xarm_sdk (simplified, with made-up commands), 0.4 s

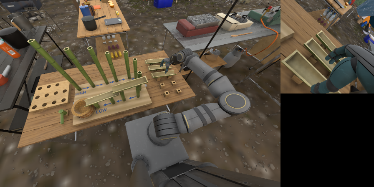R 467 -193 134, 0 12 -99, 100 0 0, 63, tips 12 1 104, 18 77 105, 3 77 105. Base. Head -17 59. Camera 4 138 653, 50 -15 -86, -29 -96 0
arm.set_servo_cartesian([466.6, -193.5, 134.3, -179.9, -6.7, 90.2])
arm.set_gripper_position(666)
arm.move_thumb(12.4, 1.5, 104.4)
arm.move_index(17.9, 77.2, 105.5)
arm.move_middle(3.3, 77.1, 105.4)
base.move(0.0, 0.0, 0.0)
head.move(-17.1, 58.8)

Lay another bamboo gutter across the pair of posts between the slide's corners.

arm.set_servo_cartesian([474.4, -213.2, 97.9, -179.8, -8.1, 90.2])
arm.set_gripper_position(667)
arm.move_thumb(12.5, 1.8, 104.4)
arm.move_index(17.8, 76.5, 105.4)
arm.move_middle(3.4, 76.7, 105.4)
base.move(-0.1, -0.1, 0.0)
head.move(-17.0, 58.8)
